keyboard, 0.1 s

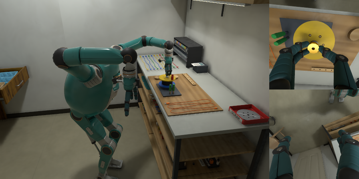R -31 489 823, 0 100 0, 21 0 98, 126, tips 0 -75 146, 12 74 147, -12 74 147. L 257 639 1568, 0 100 -1, -17 1 99, 22, tips 0 20 145, 12 -21 147, -12 -19 146. Base. Camera 785, -1 45 89, 100 2 0

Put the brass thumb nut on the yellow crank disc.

L> d1 w1 q2 x15
